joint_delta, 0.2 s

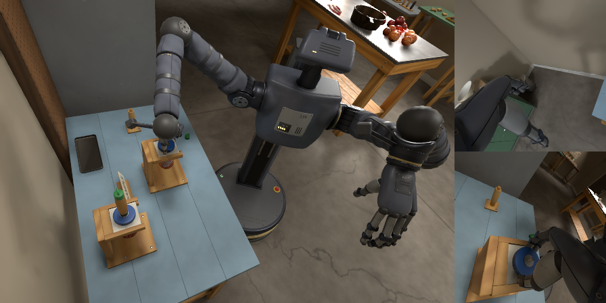R joints -14 130 0 108 -52 101 6, 320 -451 196, 0 0 -100, -99 -15 0, 53, tips 15 9 124, 24 77 125, 6 77 125, -10 42 56, -22 42 51. L joints 118 19 -72 70 -103 101 -132, 594 85 450, 0 0 -100, -100 0 0, 96, tips 15 12 123, 21 -106 124, 4 -106 125, -13 -107 122, -28 -104 102. Torso joints 576. Base. Camera 905 -267 915, -65 4 -76, -16 97 19

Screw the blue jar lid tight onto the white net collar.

R508492449436621482657485t502522498i499489498m500489498r500500500l500500500 L500499500499500500500500 B500500500
